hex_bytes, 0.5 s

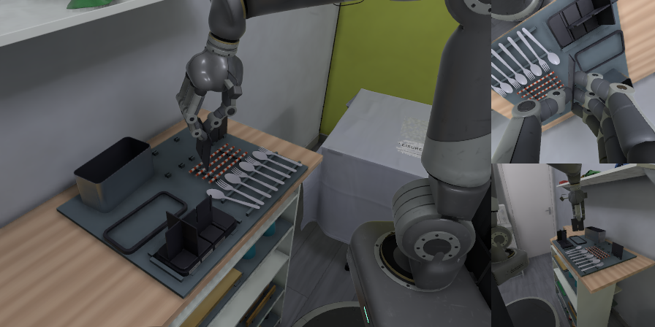R -84 444 726, -24 97 2, -89 -21 -40, 0, tips 0 -12 175, 30 8 177, 0 8 178, -30 8 177. Base. Camera 681, 1 60 80, 100 -2 0

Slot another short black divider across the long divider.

C5BABC85D8869E5298FF8800800800800800800800800800800800800800800800
